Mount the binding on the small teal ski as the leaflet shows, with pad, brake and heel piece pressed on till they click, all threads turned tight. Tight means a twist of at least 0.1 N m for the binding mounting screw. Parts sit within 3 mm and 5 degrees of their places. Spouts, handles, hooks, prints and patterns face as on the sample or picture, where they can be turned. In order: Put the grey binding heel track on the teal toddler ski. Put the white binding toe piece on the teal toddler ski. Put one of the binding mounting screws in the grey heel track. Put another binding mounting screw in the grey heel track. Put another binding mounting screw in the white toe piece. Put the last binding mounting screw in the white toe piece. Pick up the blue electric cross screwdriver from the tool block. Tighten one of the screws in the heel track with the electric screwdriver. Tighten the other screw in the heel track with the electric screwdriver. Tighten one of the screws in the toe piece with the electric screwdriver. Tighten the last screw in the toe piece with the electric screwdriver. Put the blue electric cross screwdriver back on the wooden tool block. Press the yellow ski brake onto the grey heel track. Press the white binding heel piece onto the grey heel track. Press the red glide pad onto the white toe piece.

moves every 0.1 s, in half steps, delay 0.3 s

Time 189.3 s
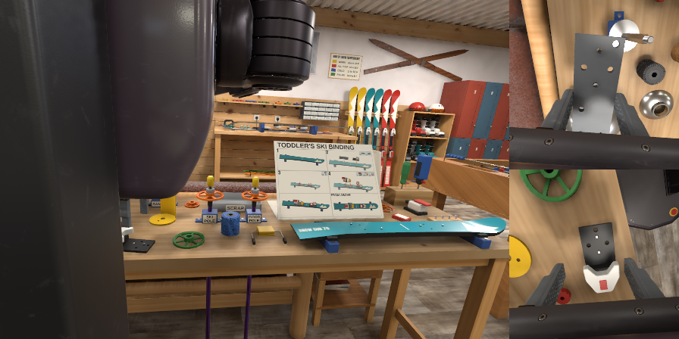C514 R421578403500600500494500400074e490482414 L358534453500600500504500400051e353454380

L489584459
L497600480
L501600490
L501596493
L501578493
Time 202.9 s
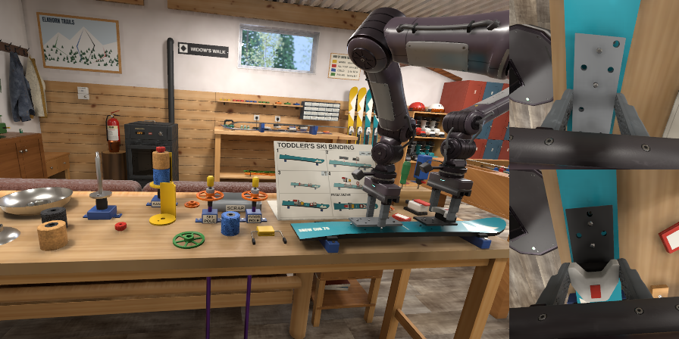C514 R656576437500600499486501599057e718468450 L600581429502600500486500599051e561465384

R501504496 L500504497
R503506497 L500506497
R501506499501500499500 L500508497
R499508499 L498508496
R497508497 L498506496
R498506496 L500506497
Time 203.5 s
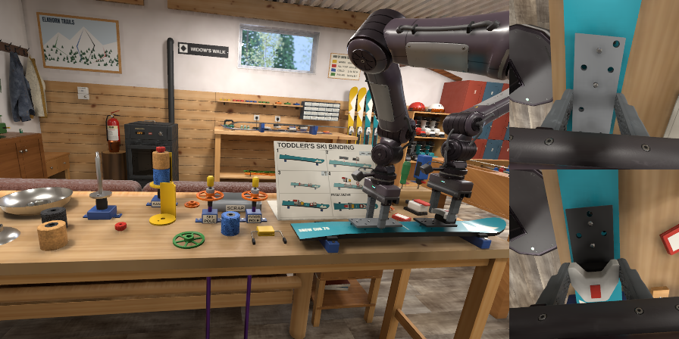C514 R656577437500600500485500599057e718469450 L600583430501600500486500599051e561466385

R500504497e504516501 L500506497
hold
L500500497
R500498497
L500500497
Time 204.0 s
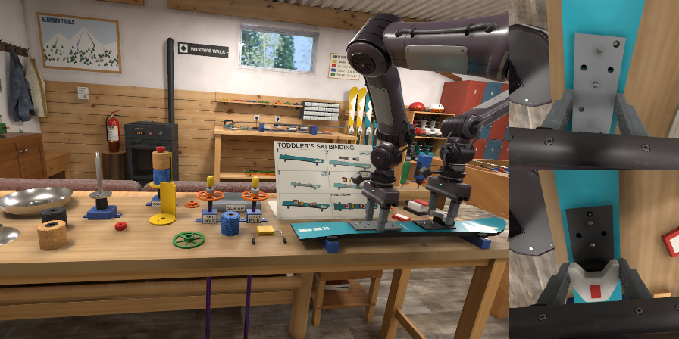C514 R656580437500600500485500599057e718472450 L600585429501600500486500599051e561467385

R500500497500500500517
hold
hold
hold
hold
hold
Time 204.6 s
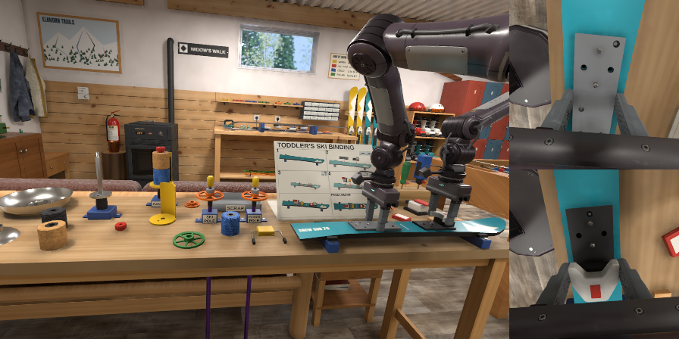C514 R656580437500600500485500599060e718472450 L600585429501600501486500599051e561467385

R500496497
R500480497
R500464497
R500460497
R499464499
R499478499
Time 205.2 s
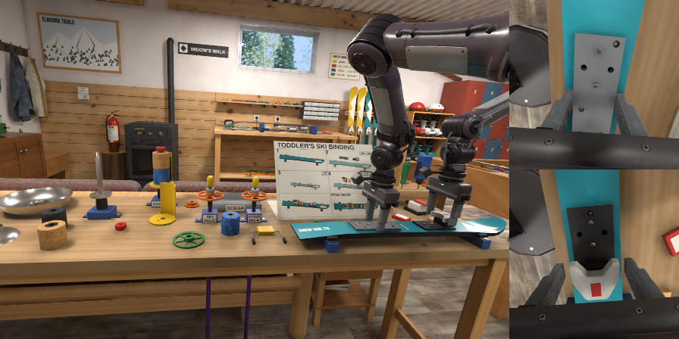C514 R656577437500600500485500599074e719470450 L600585429501600500486500599051e561467385

R500492497
hold
hold
R509498511500500500460 L500500497499500499517
R519498526500500500460
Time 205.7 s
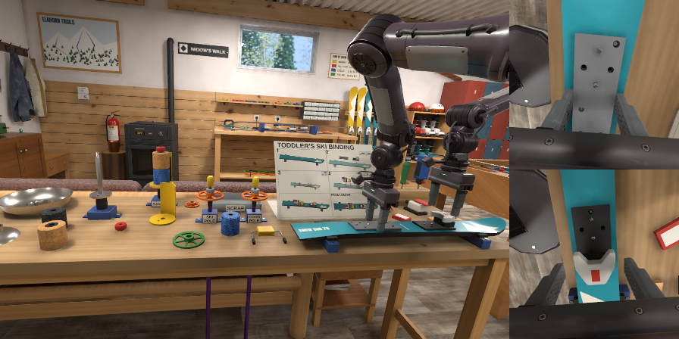C514 R656571437500600500485500599074e720467449 L600585429501600500486500599051e561467385

R533500544500500500460
R544502558
R550504569500500500460
R555508573500500500472e545520484
R556514575
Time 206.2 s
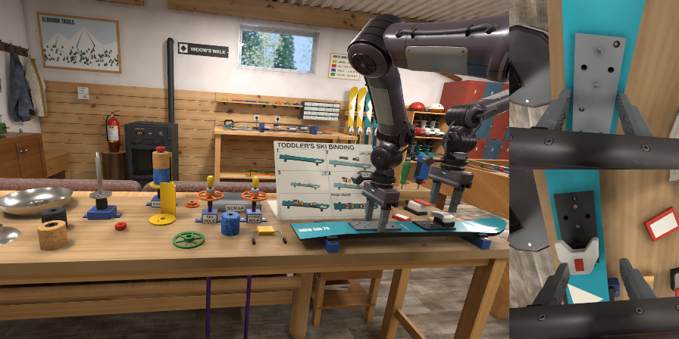C514 R664571449500600500485500599041e728468447 L600585429501600500486501599068e561467385

R555522573 L499496499
R547528566 L496482496
R540532554e503526500 L487468491501498501500
R524532533e500524503 L461464477501496501500
R512526514e493518504 L434466463500494500500e443488449
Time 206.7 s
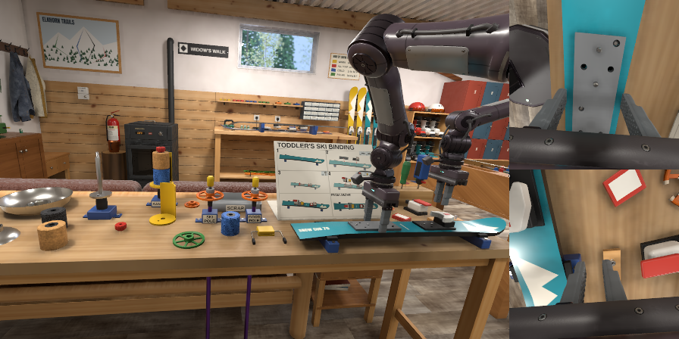C514 R679578469500600499485501599020e738472443 L599582429501600500486500599068e561466385

R503514503 L415474453500492500500e430500434
L408484449500490500500e431512427
L406484451500490500500e440512427
L408484449499492501500e442514418
L408484449499492501500e452514419
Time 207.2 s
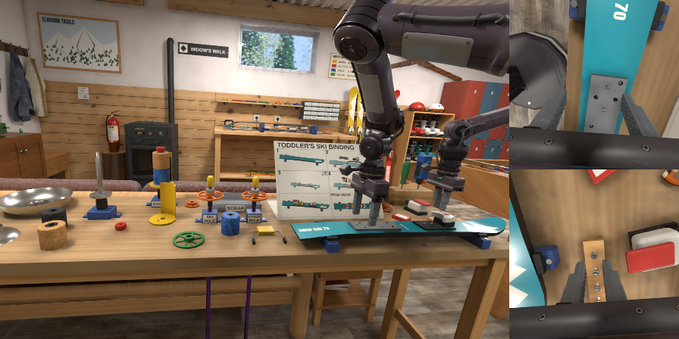C514 R681583473500600500485500599020e739476443 L582576420501600501479499598068e546463369

L409486448499492501500e459518418
L406484451500490500500e469512422
L409486451500490500500e478504427
L412486453499492501500e484502435
L422486457499494501500e488512445
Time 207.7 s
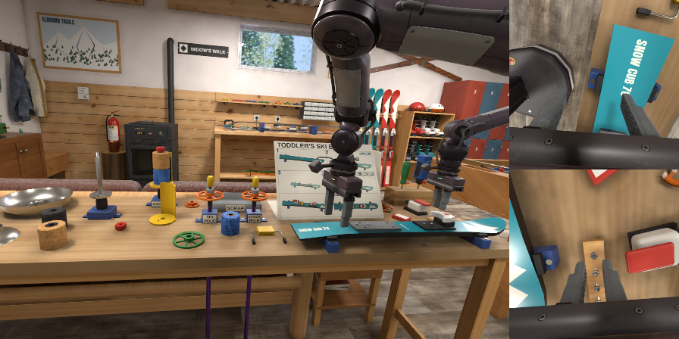C514 R681583473500600500485500599020e739476443 L556572407501600500471500596068e533467345

L442488468500494503500e492518456
L463494479
L483496489500498500500
L496496496
hold
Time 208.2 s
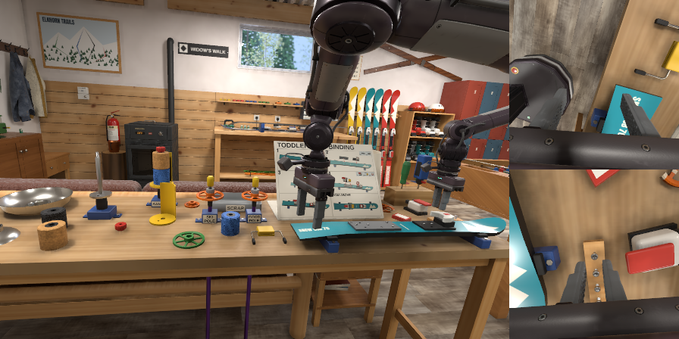C514 R681582473500600500485500599020e739476443 L537569397500600500466500594068e529469330

hold
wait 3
L504500498
hold
hold
hold
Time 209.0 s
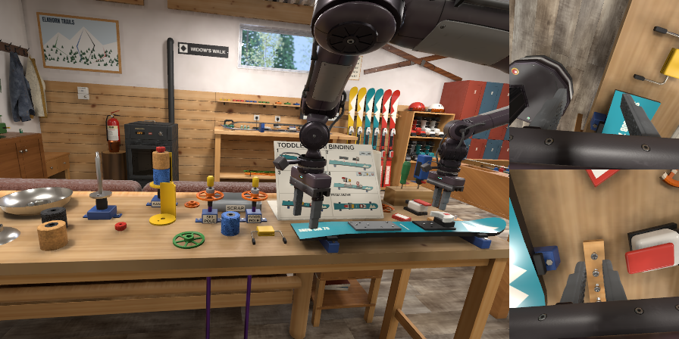C514 R681582473500600500485500599020e739476443 L537569397500600500465500594068e529469329

R499510499
R499522499
R499530499
R500530497500502500500
R500526497
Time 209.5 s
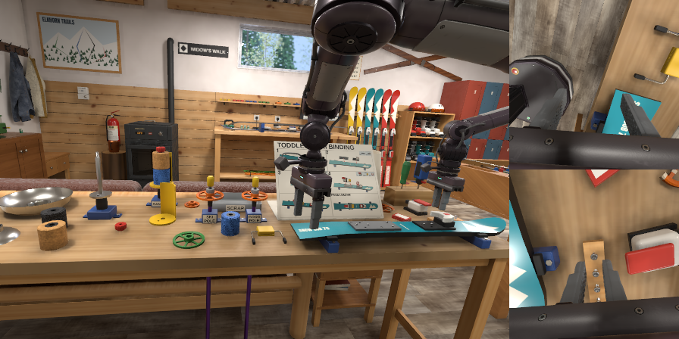C514 R681584473500600500485500599020e738477444 L538569397500600500465500594068e529469329

R503518497
R501508499
hold
hold
hold
